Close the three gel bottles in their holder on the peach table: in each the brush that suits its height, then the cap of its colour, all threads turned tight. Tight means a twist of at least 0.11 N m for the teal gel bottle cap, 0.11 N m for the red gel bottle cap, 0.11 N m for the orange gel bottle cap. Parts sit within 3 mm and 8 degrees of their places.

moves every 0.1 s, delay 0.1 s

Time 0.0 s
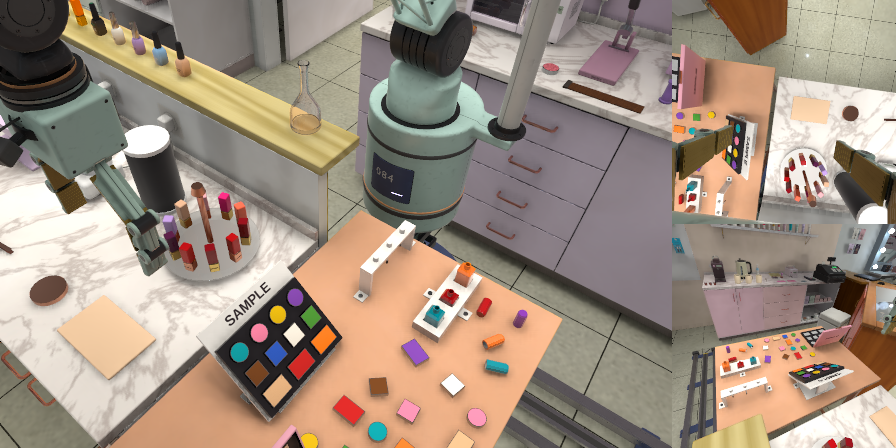C547 R418637367500600500420500560176e488502448

hold
B500497504
B500490515
B500479530
B500469545
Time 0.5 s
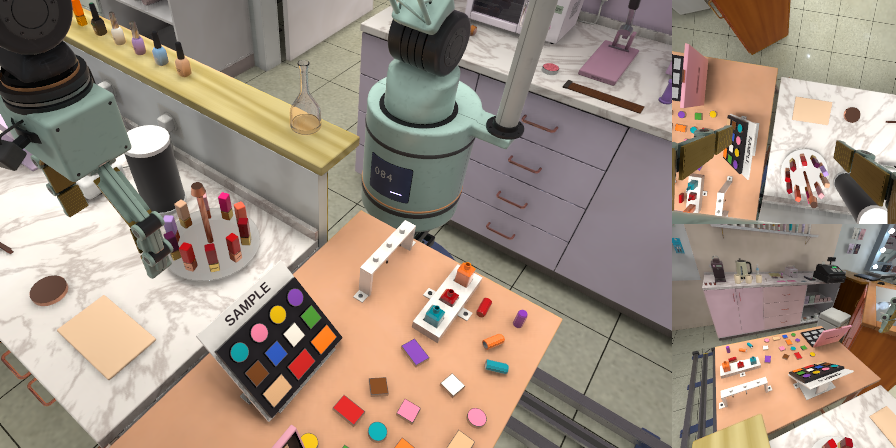C547 R422637364500600500418500557176e488502448

B498460557
B496454567
B494449573
B491448575
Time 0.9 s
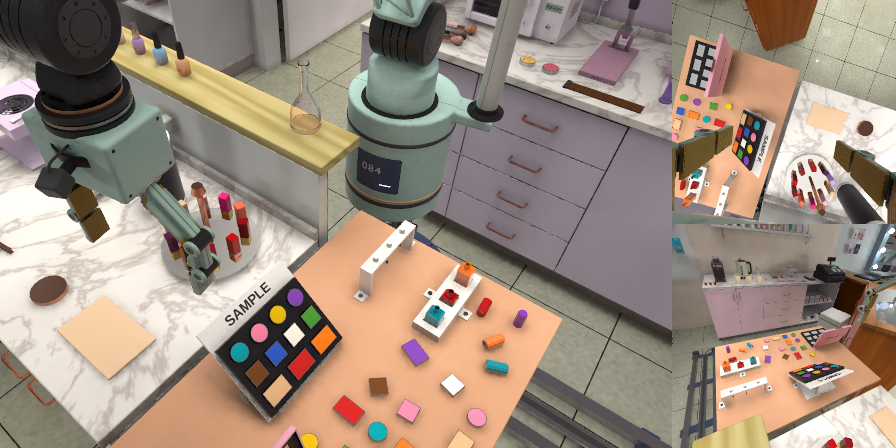C547 R439637354500600500409499541176e489502449

B489449575
B487453571
B485459563
B486467553
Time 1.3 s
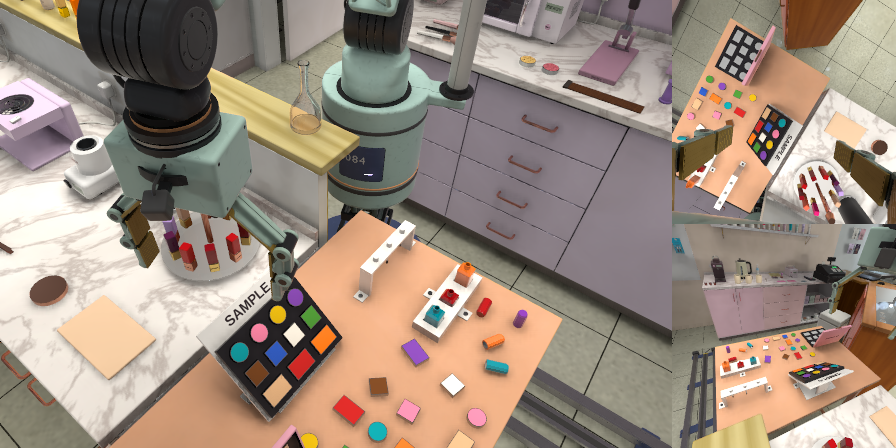C547 R463637351499600501402499521176e492502453

B489476540
B493485525
hold
hold
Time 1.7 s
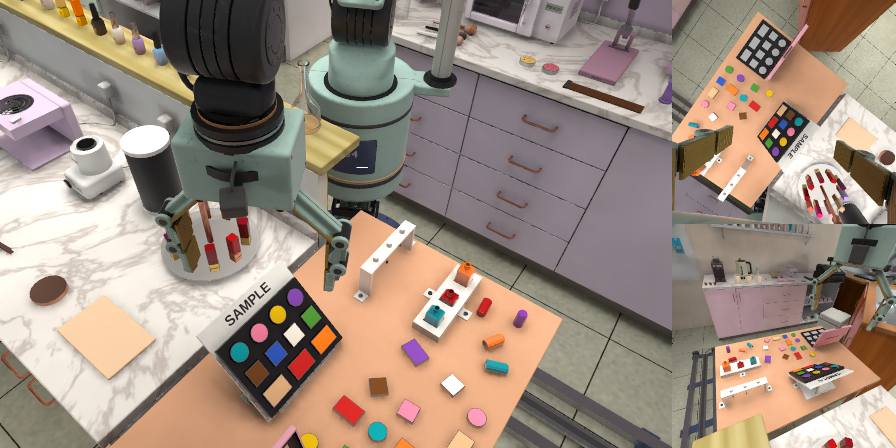C547 R473637352499600500401499513176e494502457

hold
hold
hold
hold
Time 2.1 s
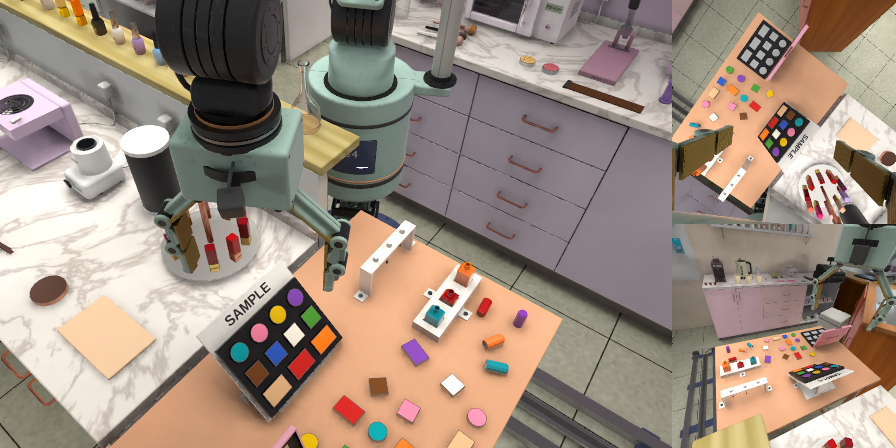C547 R472637352500600500401500514176e493502457

R505504507500499500460
R512510515500498500460
R521516526500497500460
R527520532500496500500
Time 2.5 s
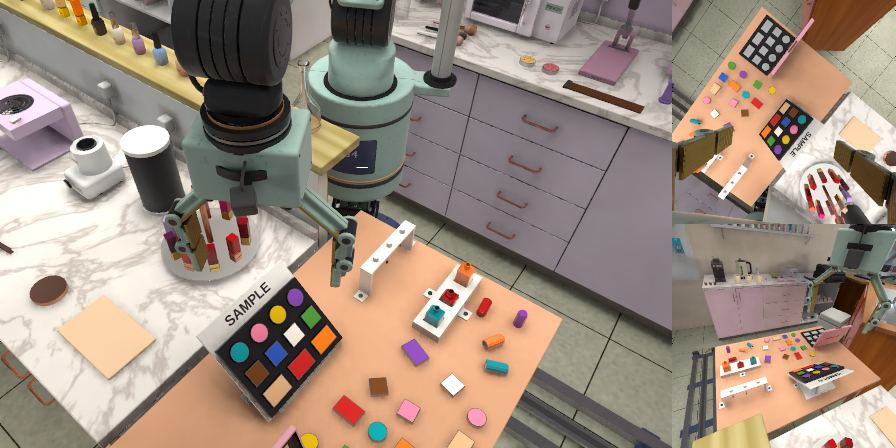C547 R477641358500600500401500511166e496499460

R531523538500495500460
R532524539500495500460
R531524539501496499460
R531524539501495499460
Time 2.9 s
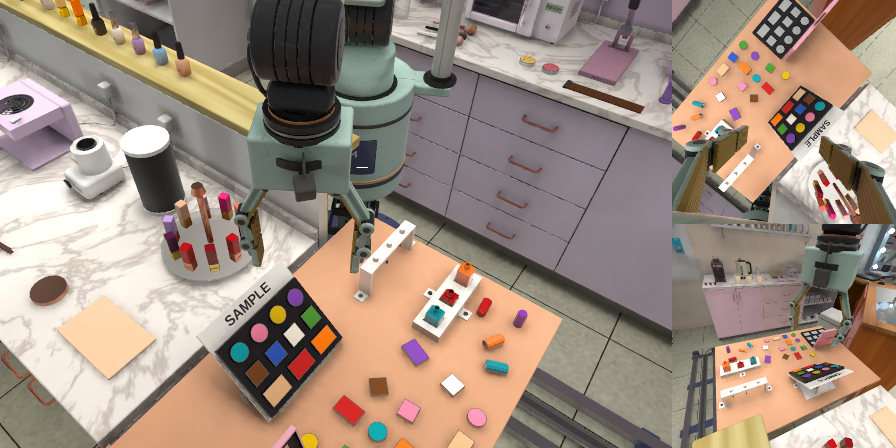C547 R490651374499600499400499504121e502494467

R531524539501495499460
R532523539501495499460
R532524539502495499460
R532525539502495499460
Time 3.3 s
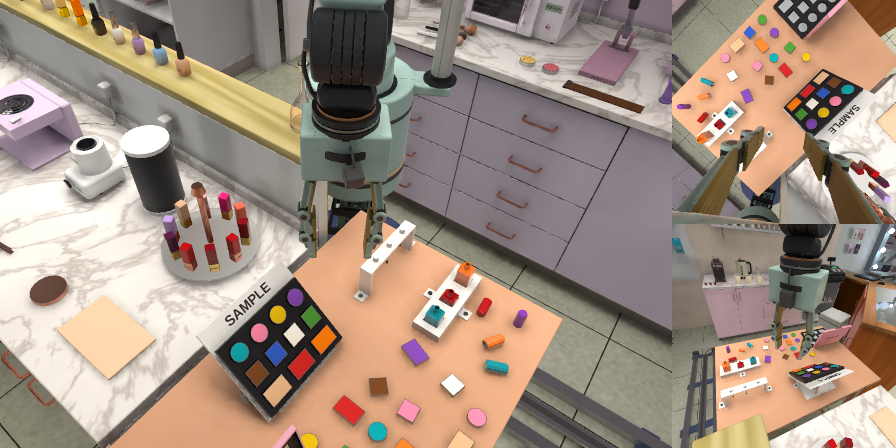C547 R503661390499600499400499497064e508491472

R530527538501495499460
R528530535501495499473
R524536530501496498500
R520540524502496498500
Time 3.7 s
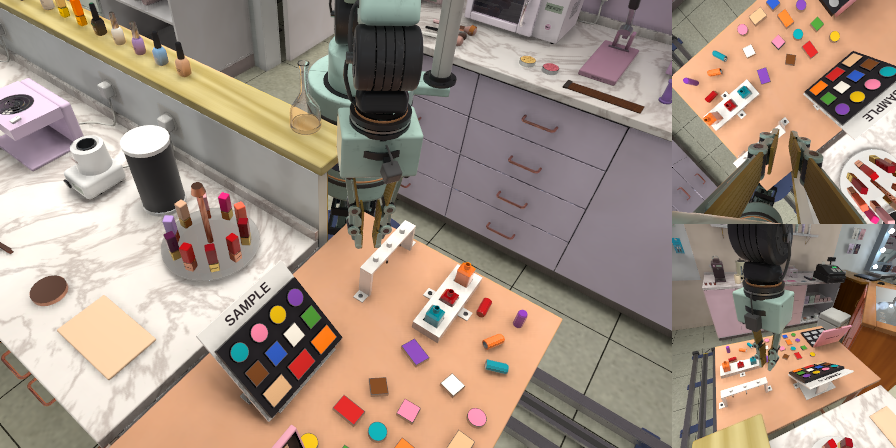C547 R514674405499600499401499490022e514491471

R512535515502496499500
R505526506501497499500
R501514502
hold
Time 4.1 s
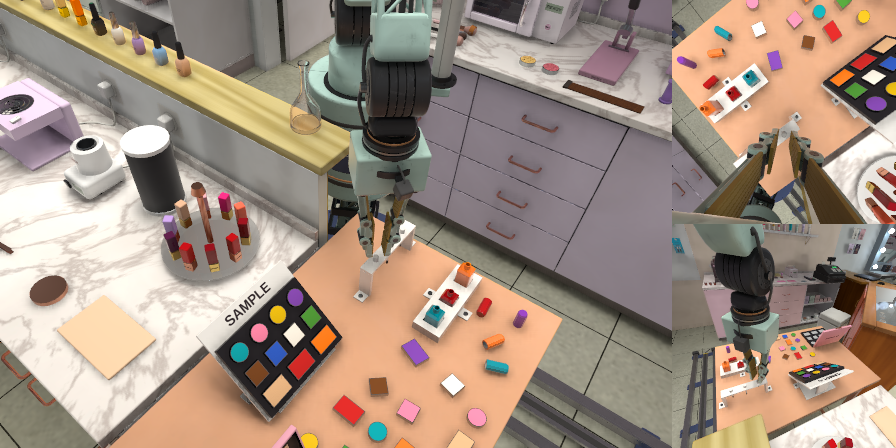C547 R518686409500600500401500486022e516496463

hold
hold
R500500500
hold
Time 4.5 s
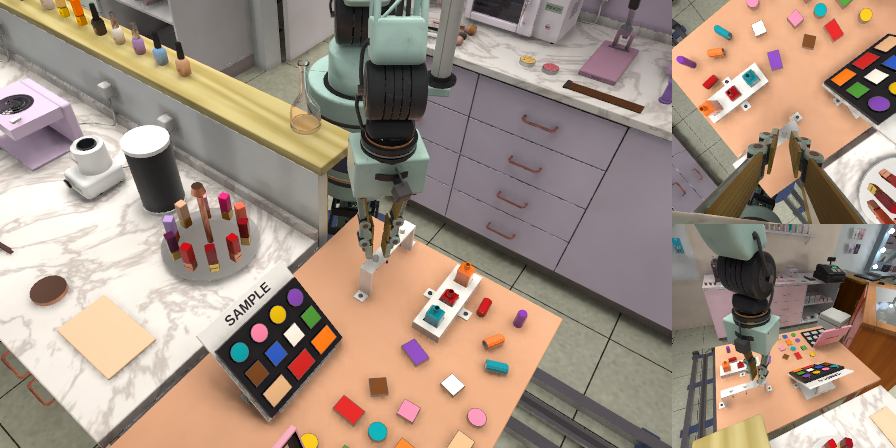C547 R518686409500600500401500486022e515496463

R500503500
R500509500
R500513500
R500513500
R500508499
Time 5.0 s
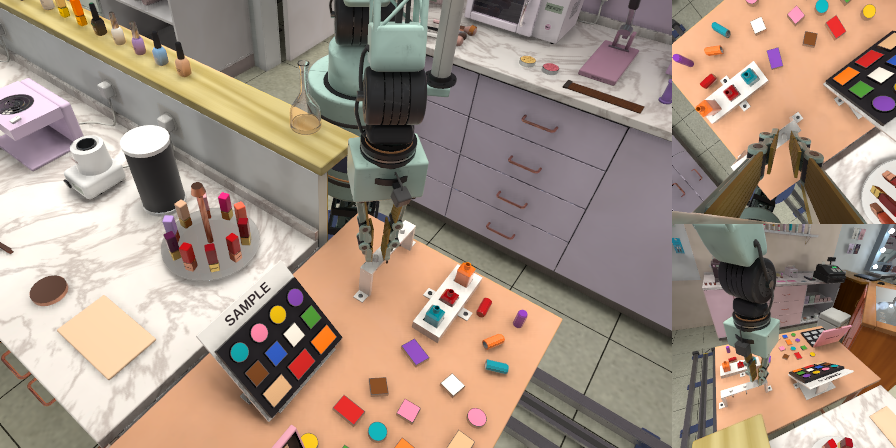C547 R518689409500600500401500486022e516499459

hold
hold
R500500501
hold
R500500500500500500487
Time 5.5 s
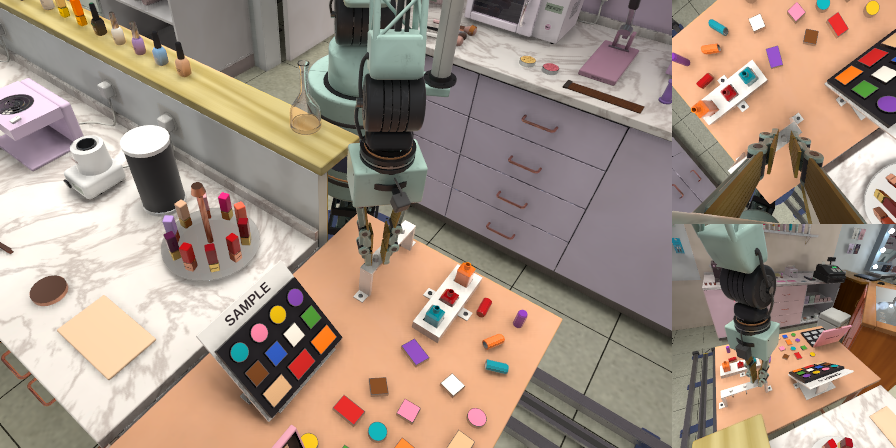C547 R518691409500600500401500486022e516499458

hold
hold
hold
hold
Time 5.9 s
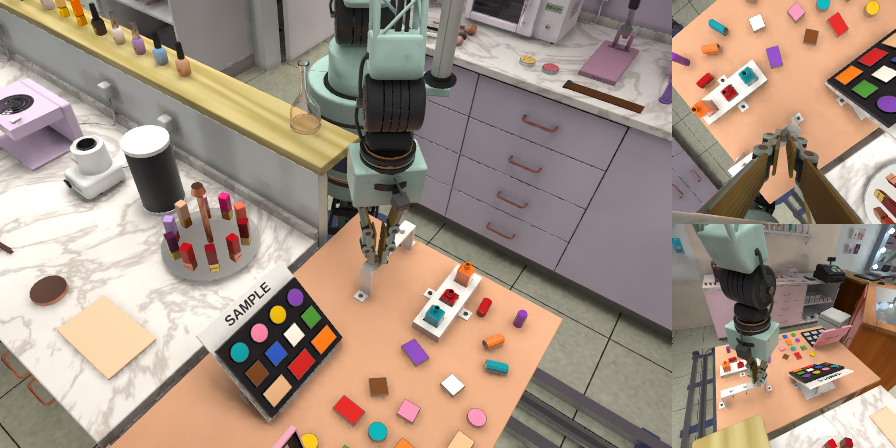C547 R518691409500600500401500486010e516499458

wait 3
R500492500
R500483500
R500469500
R503463499
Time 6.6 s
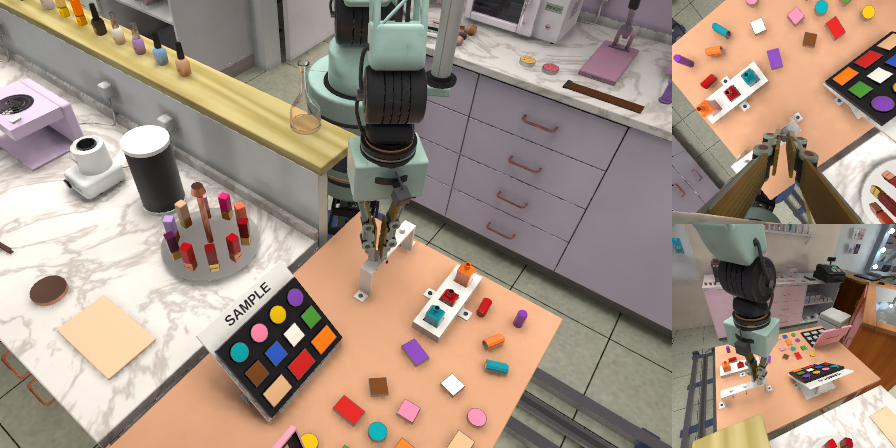C547 R518684409500600500401500486010e515495465

R519468494
R536481487
R548492482
R550498482
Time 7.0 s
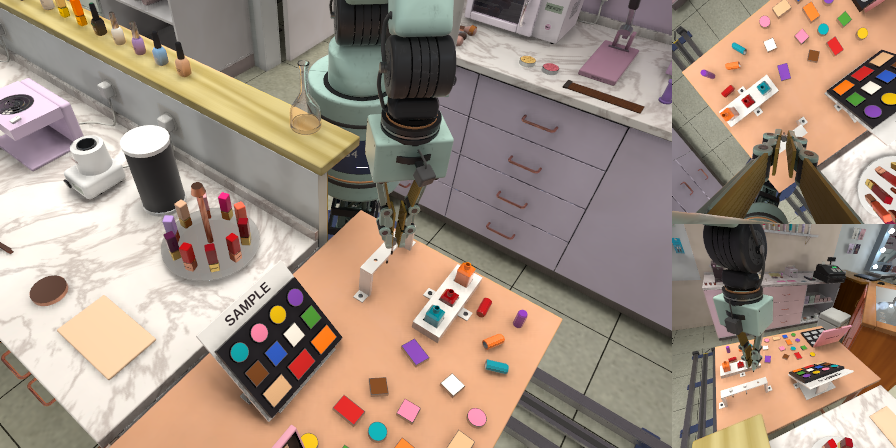C547 R530674405499600500401499486010e522492471

R551504482
R549511482
R542522486
R533530489
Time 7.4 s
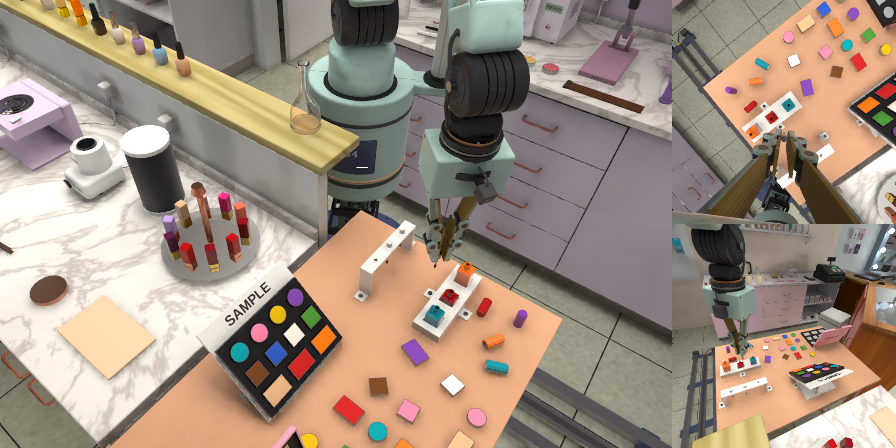C547 R549678398498600501401498486010e534498463

R520531493
R510524497
R503513500
hold
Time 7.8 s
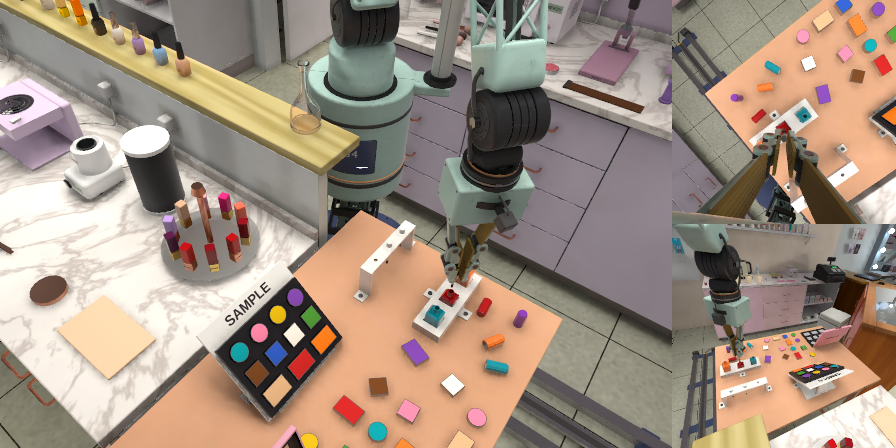C547 R555688396499600501401499486010e538504456

hold
hold
R500506499
R500513500
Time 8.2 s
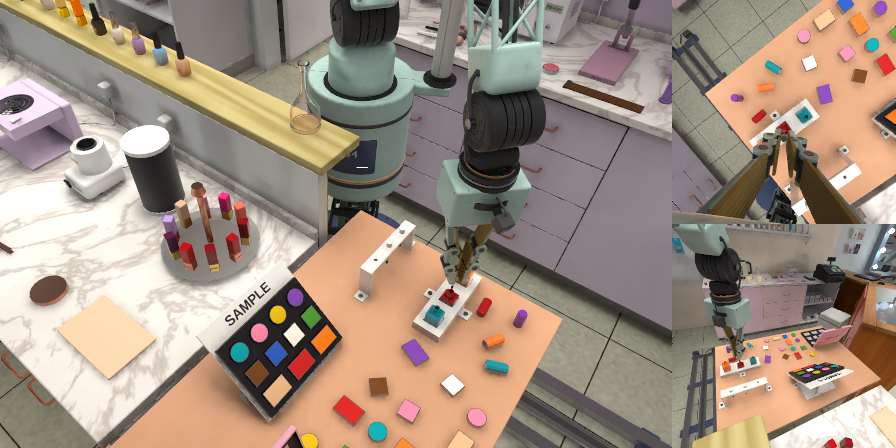C547 R555689396500600500401500486010e538504455

R500521500
R500524500
R500519500
R500510500
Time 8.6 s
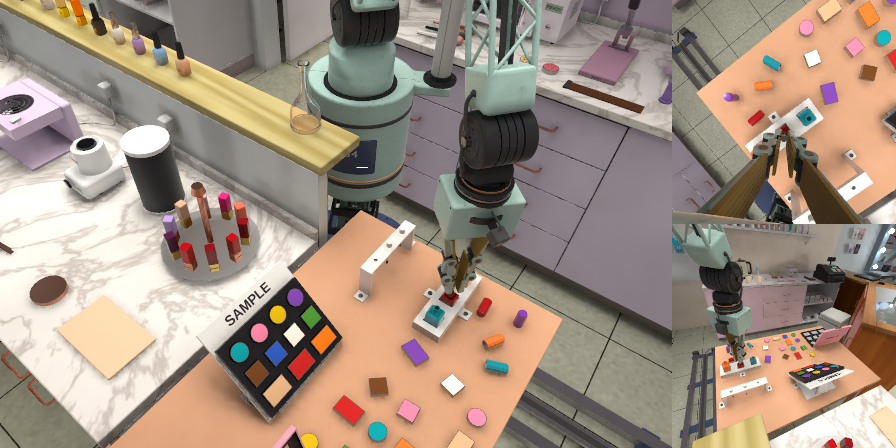C547 R555698396500600500401500486010e540509449

R500503501
hold
hold
R500501500500500500511
hold
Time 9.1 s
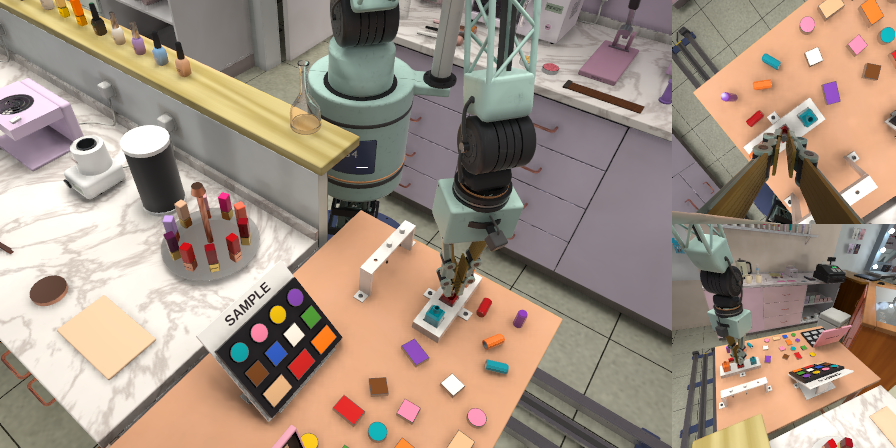C547 R555698396500600500401500486010e540509449

hold
hold
hold
hold
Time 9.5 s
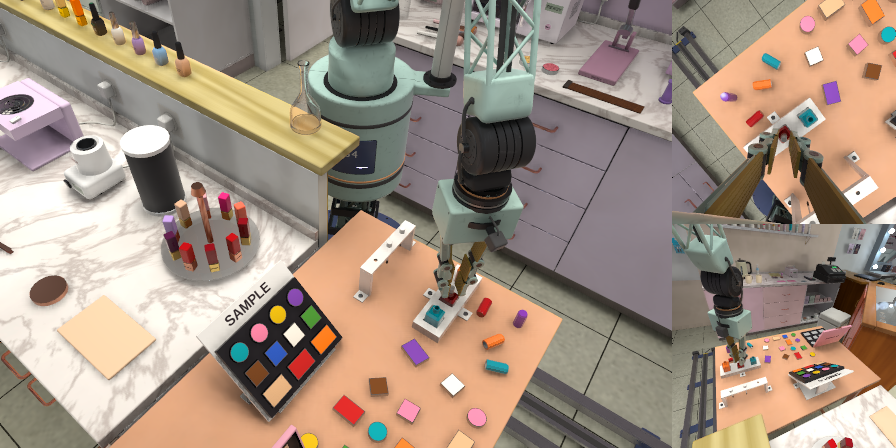C547 R555699396500600500401500486022e540509449

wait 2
R500492500
R499483500500499500500
R494474505500494500500
R487472510500487500500
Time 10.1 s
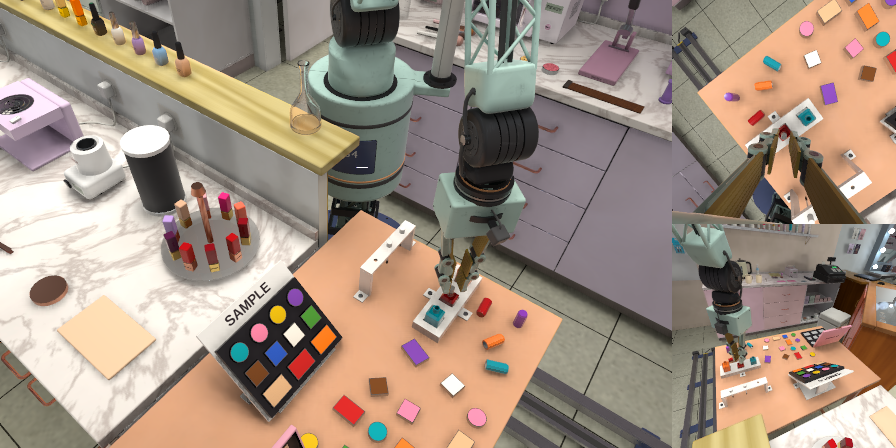C547 R554693397500600500402500483022e538505453

R478476517500484500500
R471485522500483500500
R467493525501483500500
R467497526501483501500
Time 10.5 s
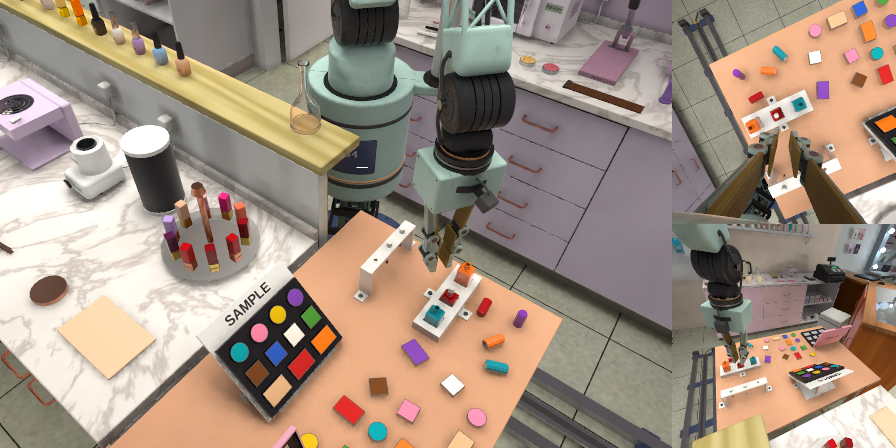C547 R543685405501600499409501459022e530498462

R467500525501483501500
R467502525501483501500
R468506524501484501500
R472509522501485502500
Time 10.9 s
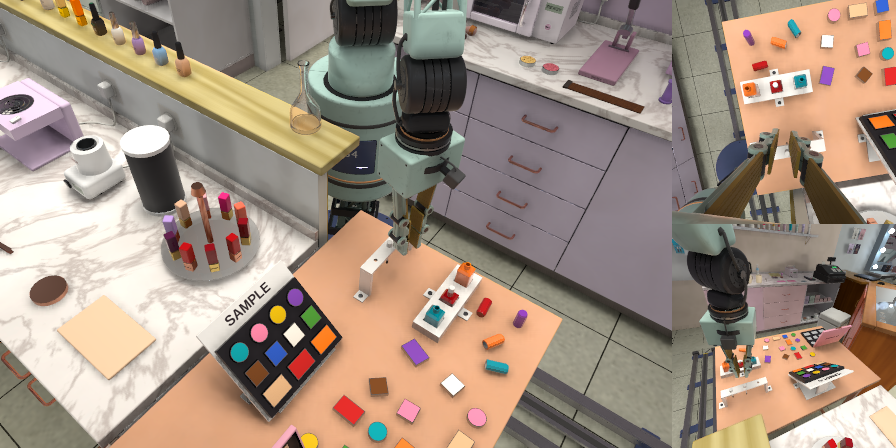C547 R529686415502600499421501438022e522495466

R483513513501491502500
R494514504
R500510500
R500504500501500501500
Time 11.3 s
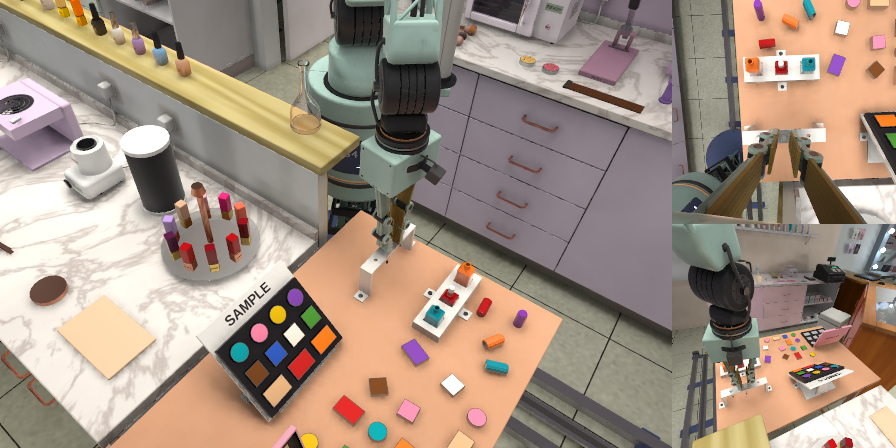C547 R525691418501600500427500432022e520497463

hold
R500500500
R500500500500500500488
hold
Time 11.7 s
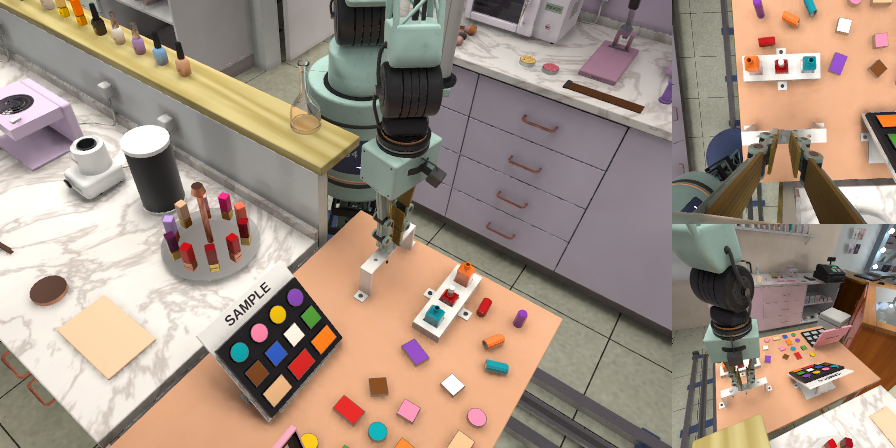C547 R525691419500600500427500432022e520497462

R500500500
hold
hold
hold
R500494500
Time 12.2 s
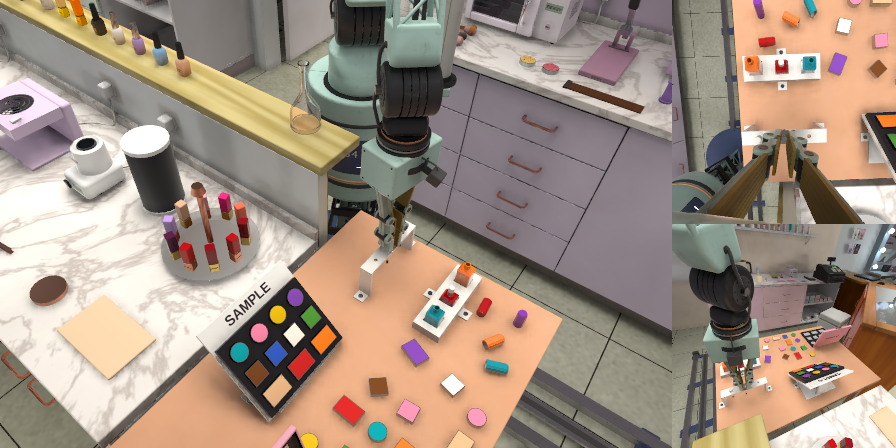C547 R525691419500600500427500432010e520497462

R500486500
R500475500
R500468500
R500461500
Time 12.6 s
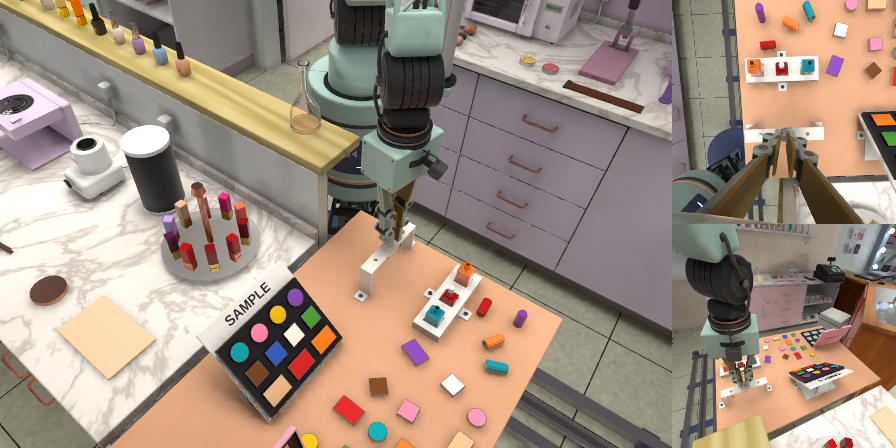C547 R525684419500600500427500432010e520492471

R503460499
R518469494
R535482490
R546493486
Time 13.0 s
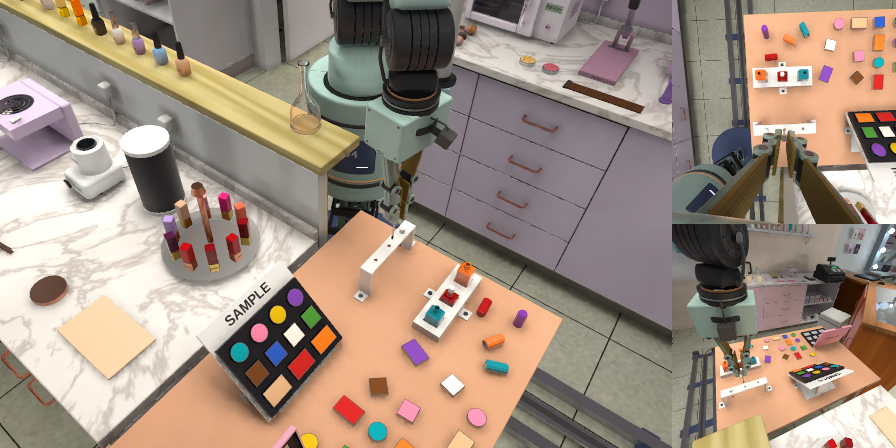C547 R529669418500600499427500432010e522486482

R548497487
R549501486
R549504486
R546509487
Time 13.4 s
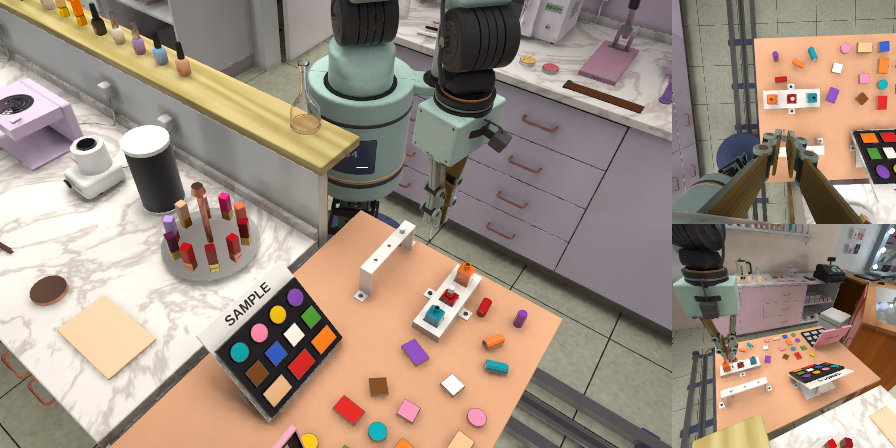C547 R549668412499600500427499432010e533489479

R541514489
R528518492
R515518497
R505511499
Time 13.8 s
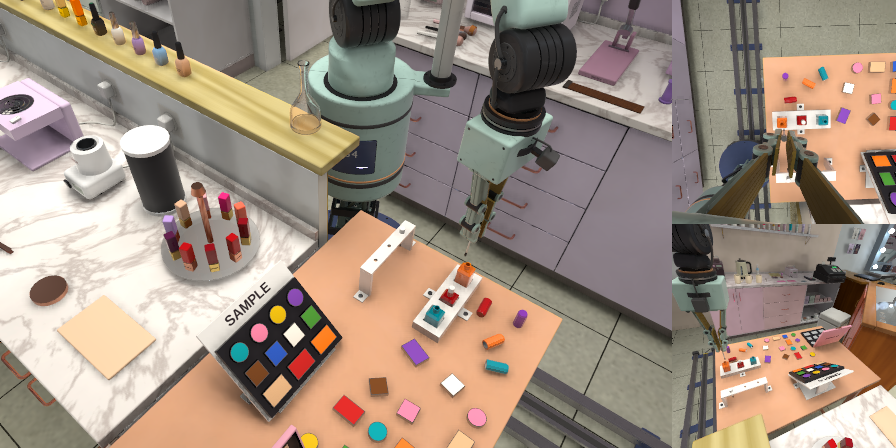C547 R563674408498600501427499432010e541494472

R502504500
hold
hold
R500507500
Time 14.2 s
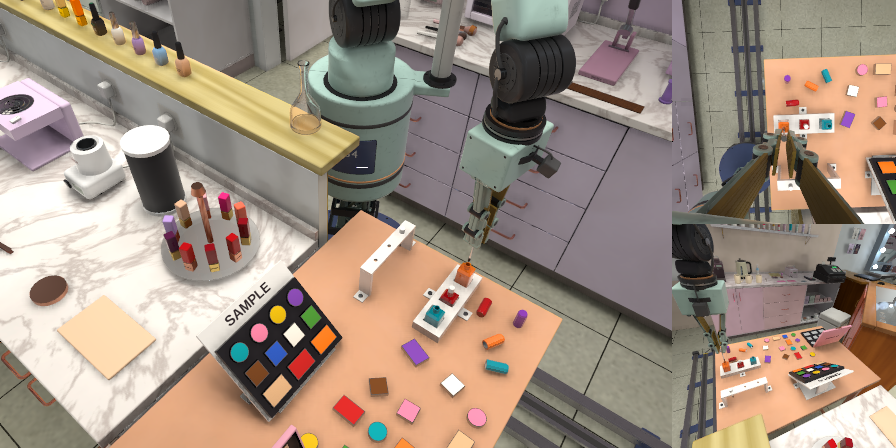C547 R564676408500600500427500432010e540494472

R500513500
R500521499
R500525500
R500529500
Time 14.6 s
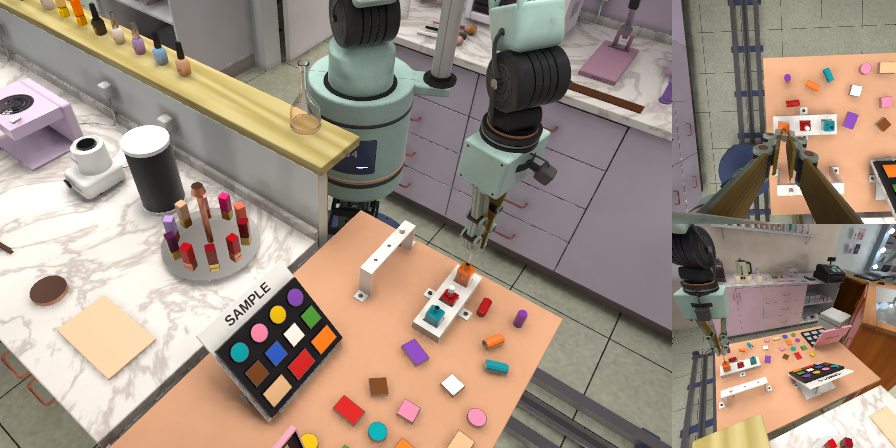C547 R564682408500600500427500432010e542498466

R500528500
R500519500
R500510500
R500503501
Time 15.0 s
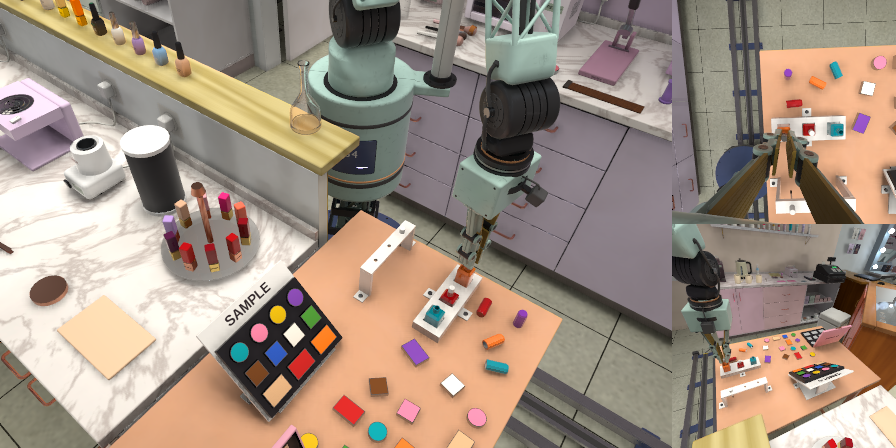C547 R564692408500600500427500432010e545503459

hold
hold
R500500500500500500511
hold
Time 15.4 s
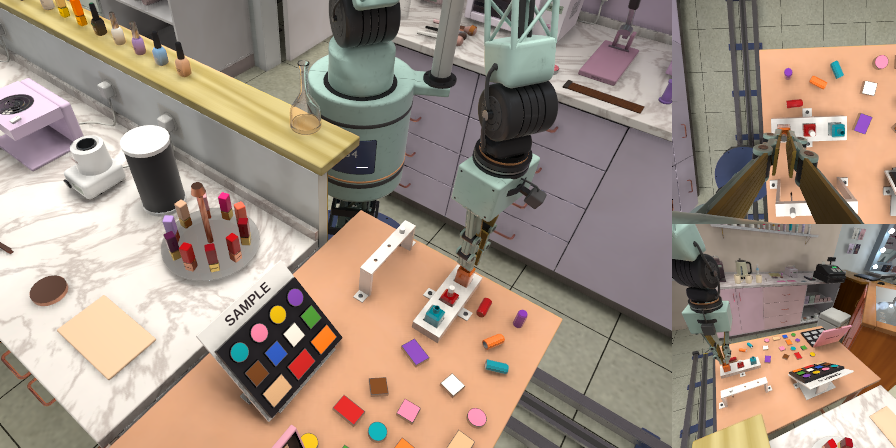C547 R564692408500600500427500432010e545503459

hold
hold
hold
hold
R500492500
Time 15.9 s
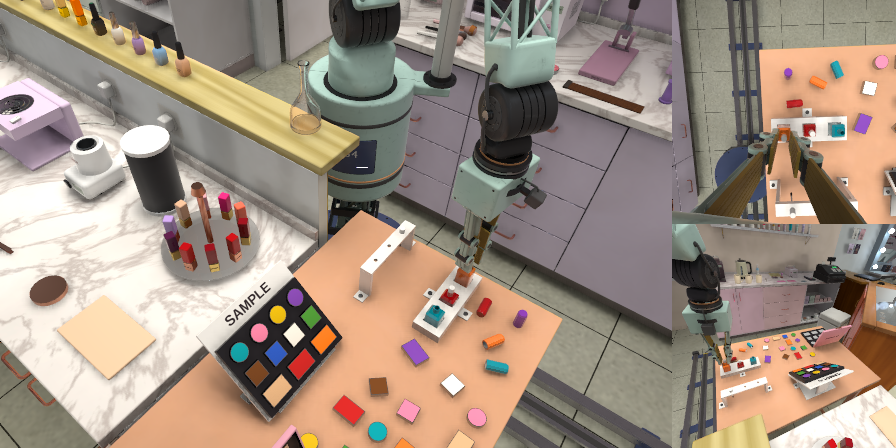C547 R564692408500600500427500432021e545503459

R498485501500499500500
R489483508500492500500
R478487514500486500500
R471492519500483500500
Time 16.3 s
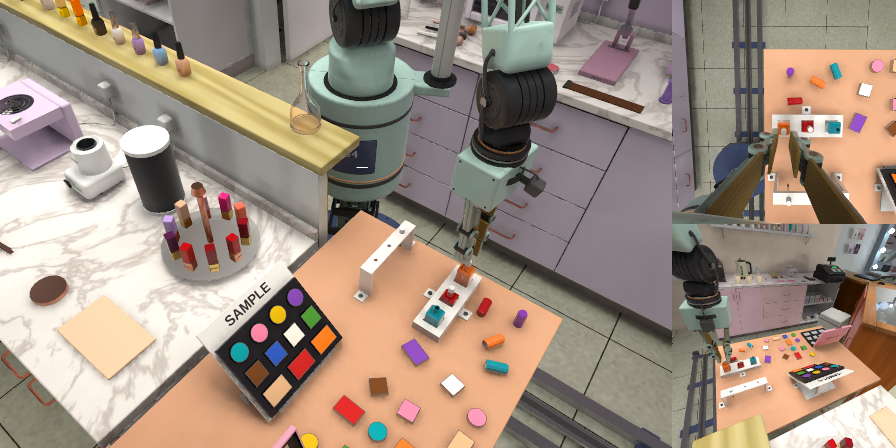C547 R559686411500600500434500425021e541498465

R469495520500482500500
R469499520500481501500
R468500521501482501500
R469501521501482501500
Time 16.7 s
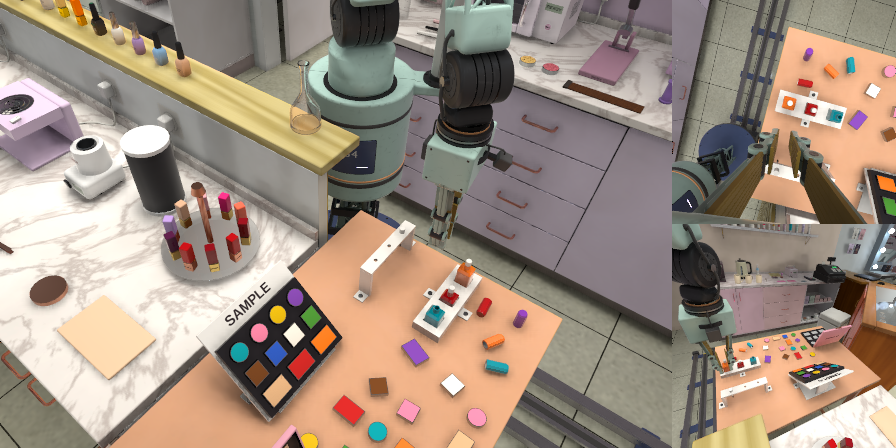C547 R546685419501600499456500410021e532494469

R469502520501482501500
R470505519501482502500
R473509517501483502500
R483513511500489501500
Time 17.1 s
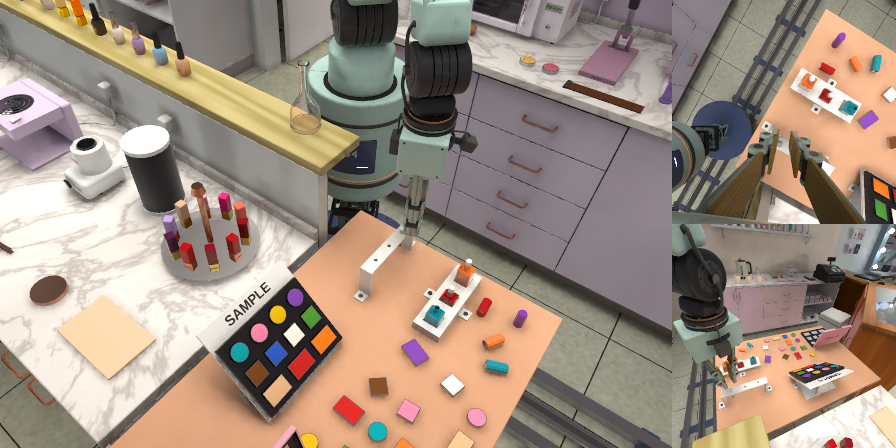C547 R534687427501600500481500402021e525493470

R494514504
R500509500501500502500
hold
R500500500
